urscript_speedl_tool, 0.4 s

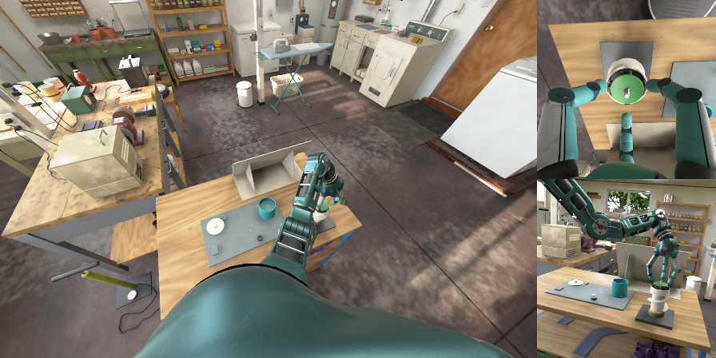R 244 681 421, 1 100 -2, -99 2 15, 66, tips 0 -41 153, 36 21 153, -36 21 152. Base. Camera 1713, 0 78 63, 100 0 0

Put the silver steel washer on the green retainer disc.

speedl(in_tool([0.000, -0.001, -0.021, 0.00, 0.00, 0.00]), a=5)
rq_move(141)
set_thumb([0.000, 0.000, 0.000])
set_index([0.000, 0.000, 0.000])
set_middle([0.000, 0.000, 0.000])
set_base([0.000, 0.000, 0.000])
